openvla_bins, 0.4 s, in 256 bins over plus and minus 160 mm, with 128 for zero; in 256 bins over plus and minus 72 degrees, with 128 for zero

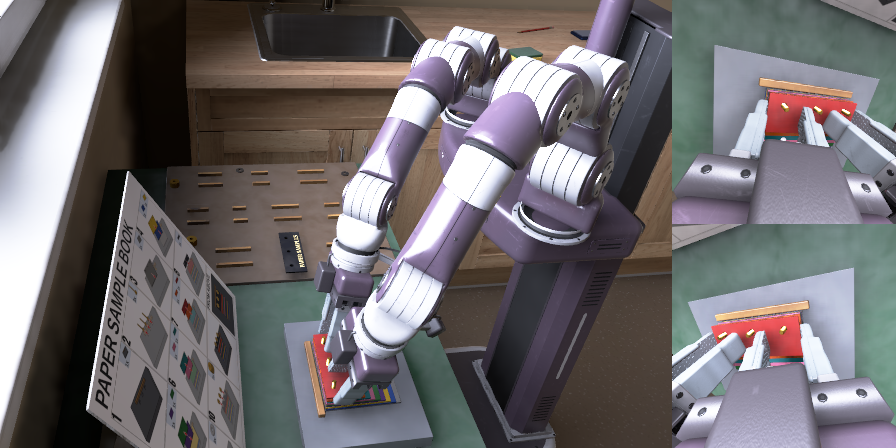R -6 170 939, -24 91 33, -20 -38 90, 39. L 9 222 871, -34 63 70, -16 -77 62, 38. Base. Camera 1555, 8 -81 -59

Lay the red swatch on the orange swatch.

127 124 132 128 128 128 100 130 130 123 128 128 128 100 128 128 128
